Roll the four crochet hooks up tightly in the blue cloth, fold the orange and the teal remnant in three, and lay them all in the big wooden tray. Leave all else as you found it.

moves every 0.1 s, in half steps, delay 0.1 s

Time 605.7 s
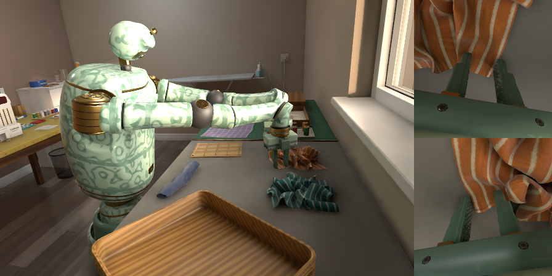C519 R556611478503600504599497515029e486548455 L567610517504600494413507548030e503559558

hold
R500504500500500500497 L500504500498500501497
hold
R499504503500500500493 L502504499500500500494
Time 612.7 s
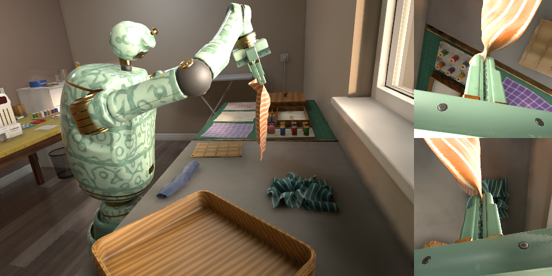C519 R539531474534594503594466489002e484516420 L545531522532594489406534511002e498516584

hold
hold
hold
hold
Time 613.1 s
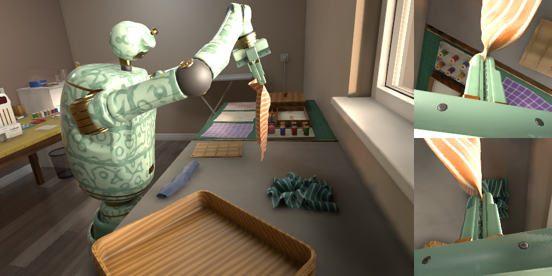C519 R539531474534594503594466489002e484516420 L545531522532594489406534511002e498516584

hold
hold
hold
hold
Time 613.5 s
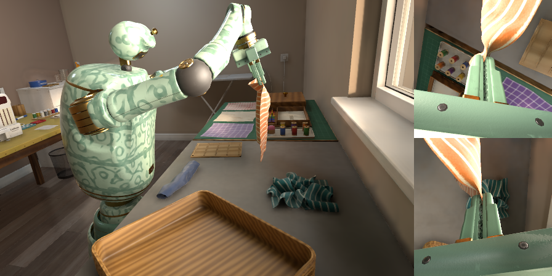C519 R539531474534594503594466489002e484516420 L545531522532594489406534511002e498516584

hold
hold
hold
hold
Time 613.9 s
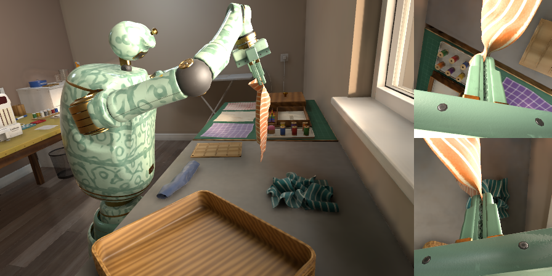C519 R539531474534594503594466489002e484516420 L545531522532594489406534511002e498516584

hold
R496498493 L496498498
R491498486 L493498493
R487500480 L489498486
R486500474 L487500482
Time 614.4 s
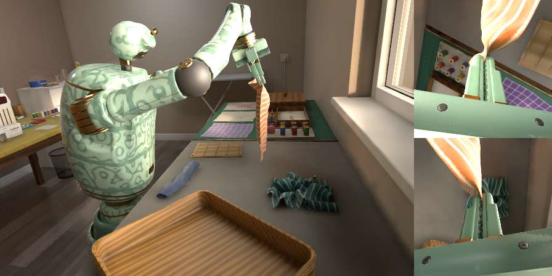C519 R538531472534594503593466489002e484516419 L544531521532594489406534511002e498515583

R485500472 L487500482
R485500472 L485498484499500498500
R485500472e492506472 L485498484e505502492
R485498472e492508472 L485498484
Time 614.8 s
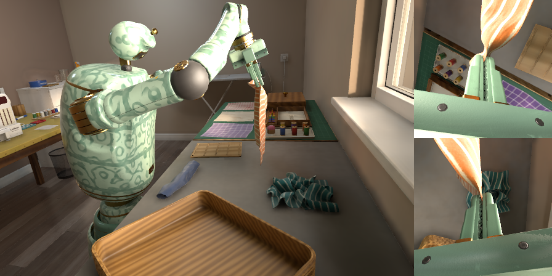C519 R535532466534594503593466489002e482516412 L541531517533594489407534510002e498514582

R485498472 L487500482
R485500472 L487500482
R485500472 L485498484
R485500472 L485498484
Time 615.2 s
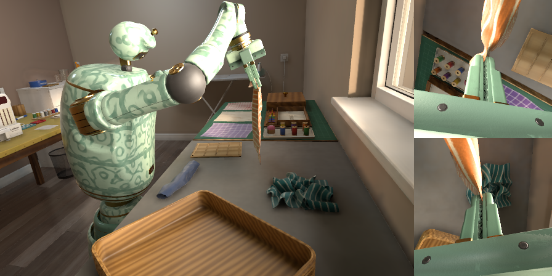C519 R532532459534594503593466489002e480517406 L538532514533594489407534510002e499514580

R485498476 L489500486
R487498480 L490500488
R490498485 L492498491
R493500488 L494498494
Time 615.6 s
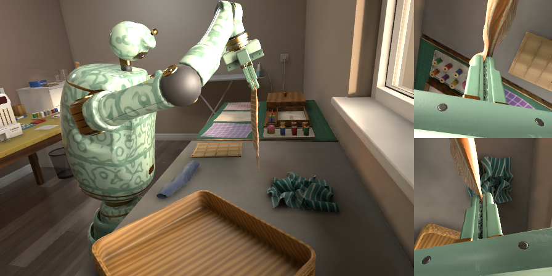C519 R529532455534594503593466489002e477517401 L536532511533594489407534510002e499513578

R496500493499500498500 L496500498
hold
hold
hold
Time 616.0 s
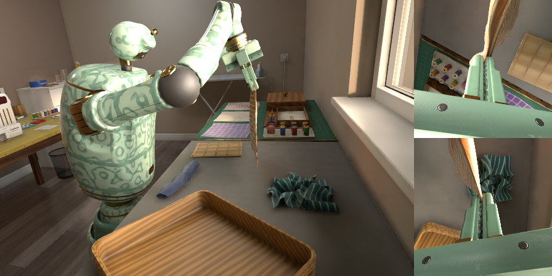C519 R529532453535594503593466490002e476518399 L536532510533594489407534511002e499513578

hold
B500500491
B500500473
B500500456
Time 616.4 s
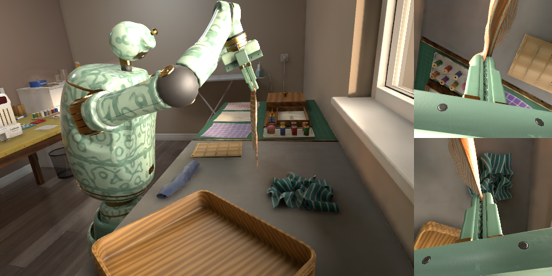C519 R528532451535594502593466488002e476518398 L536532508533594488407534512002e500513577

R498498494 L498498497502500499500 B500500446
B500500445
B500500453
B500500470
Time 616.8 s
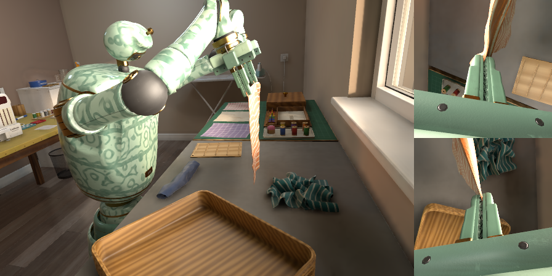C519 R519532430535594497590466474002e460518387 L535532485531594483410534527002e510513560

B500500488
hold
hold
hold
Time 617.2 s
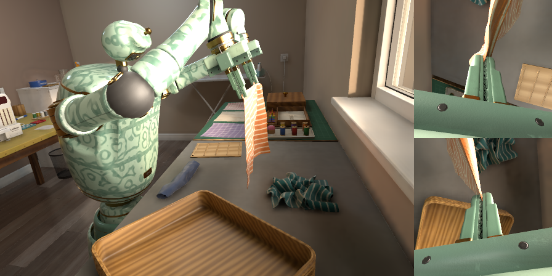C519 R516532426535594496589466470002e453518384 L534532480530594482411534530002e513513554

hold
L498498501500500500500
hold
hold
